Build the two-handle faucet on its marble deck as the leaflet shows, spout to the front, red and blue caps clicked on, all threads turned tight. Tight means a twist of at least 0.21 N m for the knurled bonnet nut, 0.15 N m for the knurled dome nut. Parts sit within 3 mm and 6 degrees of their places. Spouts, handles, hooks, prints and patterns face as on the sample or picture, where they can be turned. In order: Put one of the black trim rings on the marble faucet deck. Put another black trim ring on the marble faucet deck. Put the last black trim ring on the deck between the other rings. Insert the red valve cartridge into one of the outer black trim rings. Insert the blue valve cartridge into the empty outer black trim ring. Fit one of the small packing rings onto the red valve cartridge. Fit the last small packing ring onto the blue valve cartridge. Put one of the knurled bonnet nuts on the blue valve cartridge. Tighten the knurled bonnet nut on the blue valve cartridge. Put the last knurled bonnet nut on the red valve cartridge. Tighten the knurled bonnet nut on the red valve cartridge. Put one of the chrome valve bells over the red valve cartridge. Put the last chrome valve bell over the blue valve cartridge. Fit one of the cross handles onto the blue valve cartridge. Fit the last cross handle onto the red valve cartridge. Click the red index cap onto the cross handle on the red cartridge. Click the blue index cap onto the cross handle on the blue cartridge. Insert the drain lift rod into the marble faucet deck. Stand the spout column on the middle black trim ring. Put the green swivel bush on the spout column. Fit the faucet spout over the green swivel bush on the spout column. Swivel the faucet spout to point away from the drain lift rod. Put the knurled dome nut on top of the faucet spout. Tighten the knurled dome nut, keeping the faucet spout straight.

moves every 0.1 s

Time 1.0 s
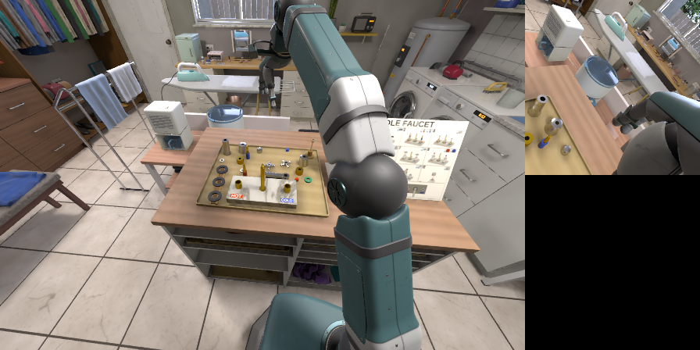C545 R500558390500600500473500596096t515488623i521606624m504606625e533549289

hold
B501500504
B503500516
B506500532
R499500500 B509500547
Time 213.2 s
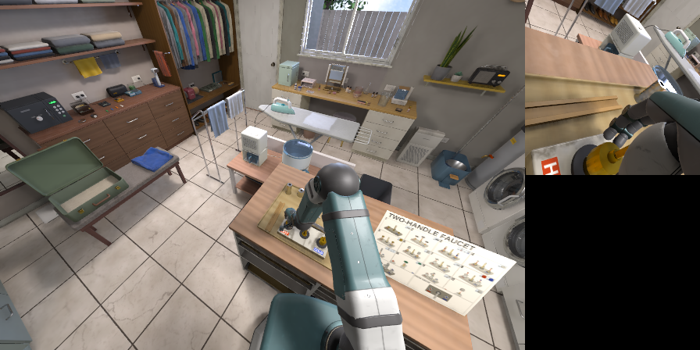C546 R532717368500600500491500600048t515516624i523578625m507579625e540579317

hold
hold
R499500501501494496500t500501500
R499500501501487491500t501505500i500497500m500498500
R498500499502484489500t501500500i501500500m500500501
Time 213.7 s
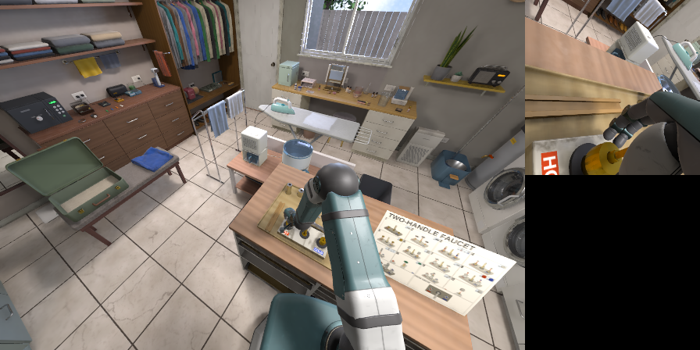C545 R532717369509600502479500598045t515518624i523577625m507578625e540579317

R498500499503484489500t501506500i500497500m500497500
R499500499503487491500t500498500i500501500m500499500
R499500499502491494500
R499500499502492495500i500501500
R499500499502492495500m500501500
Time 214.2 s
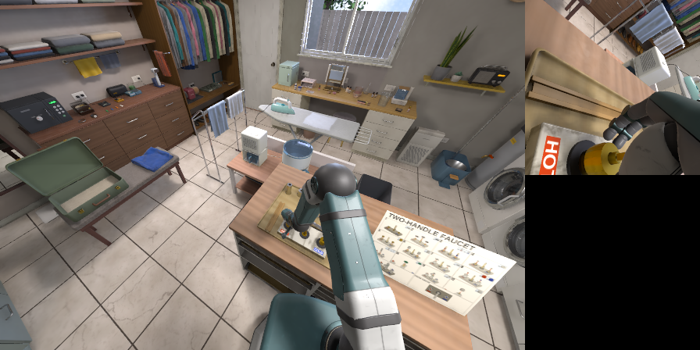C545 R532717368522597510459500591046t515517624i524577625m507577625e539580317

R499500499503492495500
R499501499503492495500
R499501499503492495500
R499500499503493495500
R500500499502496497500
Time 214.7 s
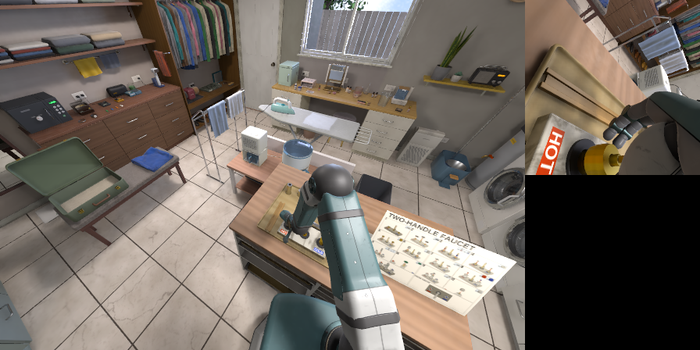C545 R532717368529594519447500585046t515516624i524577625m507578625e537580317

hold
hold
hold
Rt500505500i500495500m500495500
hold
Ri500495500
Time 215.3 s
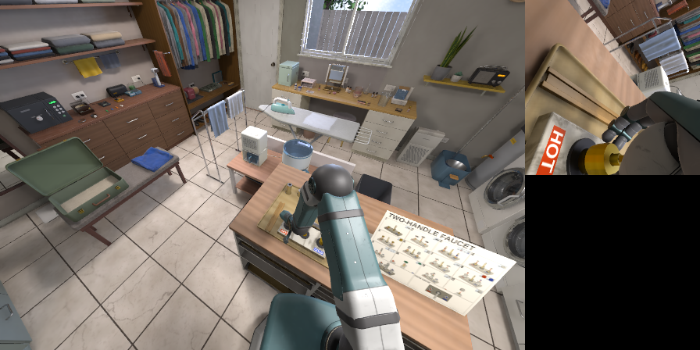C545 R532717368530594519447500585038t515520624i524573625m507574625e537580317

Rt500504500i500495500m500495500
Rt500504500i500495500m500495500
Ri500495500
Rt500504500i500495500m500495500
R500500500499501500500t500501500i500499500m499500500
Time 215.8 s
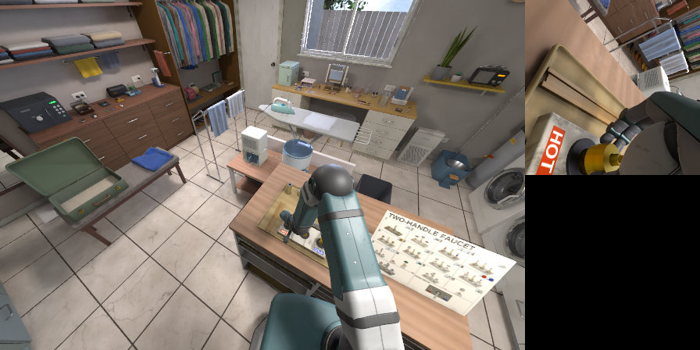C545 R532717368530594519447500585030t515523625i524568626m507568625e537580317

R501499500497505504500t500509498i499496499m499496499
R501499501496510508500t501519495i499491497m499492497
R502499501496513509500t502524492i498488496m500489495
R502499501496514510500t503523493m500489496
R502499501496514510500t503524493i498487497m500488496
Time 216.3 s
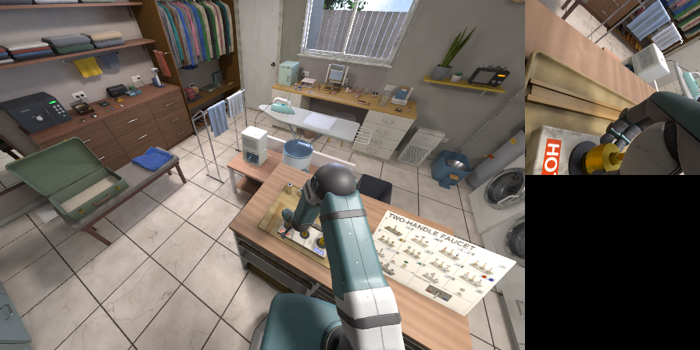C545 R532717368518598507465500594027t514526624i524567625m506568625e539580317

R502499501497513509500
R502499501497513509500
R502499501498514510500
R503500500499514510500
R503500500499514510500
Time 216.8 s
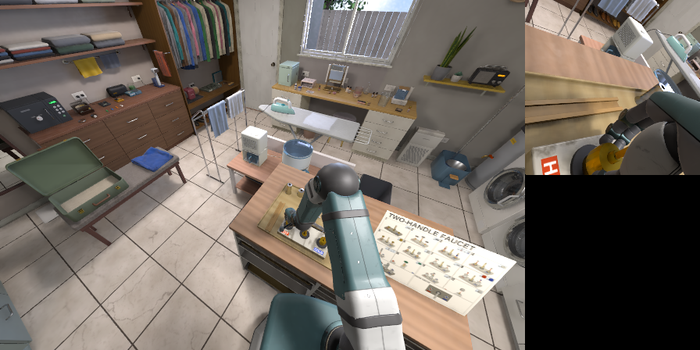C545 R532717368501600501490499600026t513526624i524566626m507568625e540579317

R503500500499514510500t505524493
R503500499500514510500
R502500499500513510500
R502500499500513510500
R503500498501513510500t507524492
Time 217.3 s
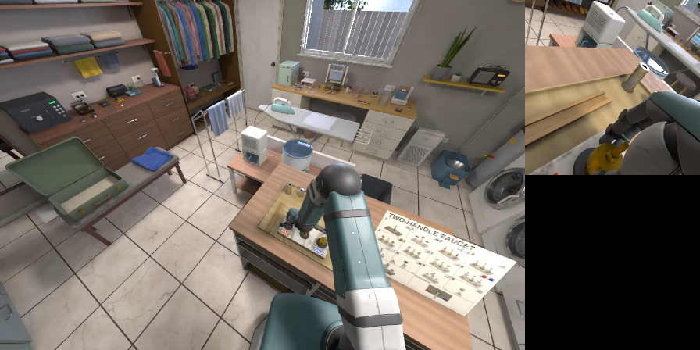C545 R532717368483598503516500599026t513526624i524566626m507568625e542580317

R503501498502514510500
R503501498503513510500
R502501498503512510500
R502501498501508507500
hold
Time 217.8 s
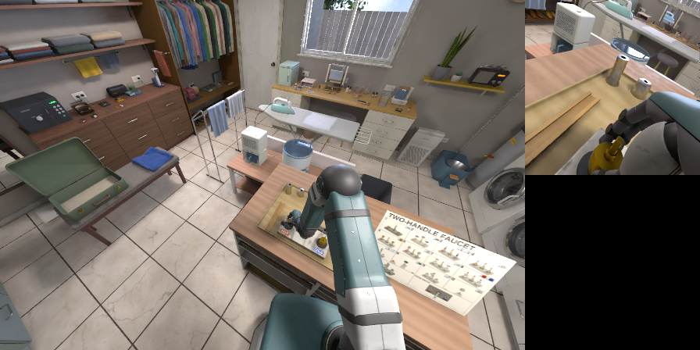C545 R533717368469595511535500594026t514526624i524566626m507568625e543582318

R501500499
R501500499500500500500
Rt508523493i498488496
hold
Rt506518495i498491497m499490497
R501500499500501501500t502506499i499497499m500497499
R501500499500502501500t499499500i500501500m500501500
R501500499500503502500t500497500i500503500m500503500
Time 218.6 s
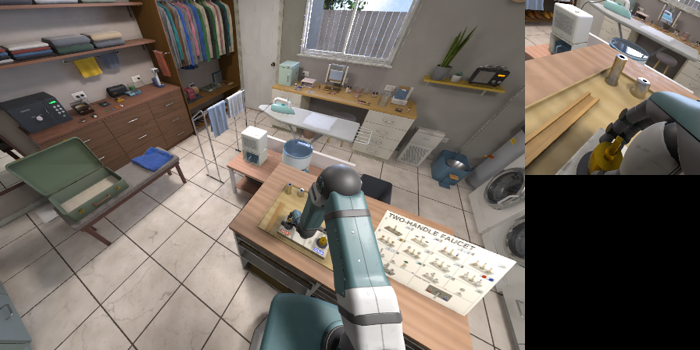C545 R533717368468594512536500593029t514525624i524568626m507570625e543582318

R501500499501503503500t500495500i500505500m500505500
Rt501490500i500512499m500510500
Rt501492500m499508500
R500500500500500500500t501496500i500506499m499503500
Ri499500500
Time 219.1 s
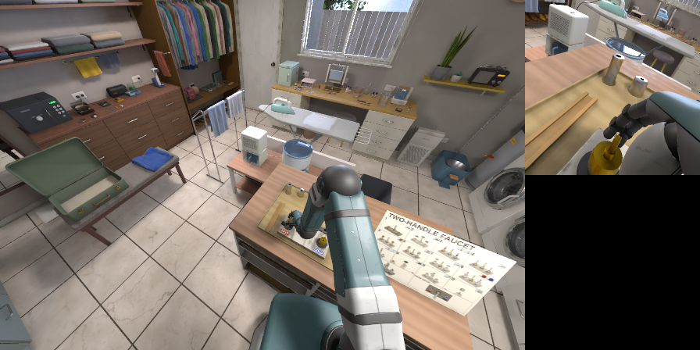C545 R533717368467593514538500592048t515516624i524579625m506579625e543582318

R500500500500499499500i500498500
R500500501498494495500
R499500502497490491500
R498499501497487490500
R498499501497486489500
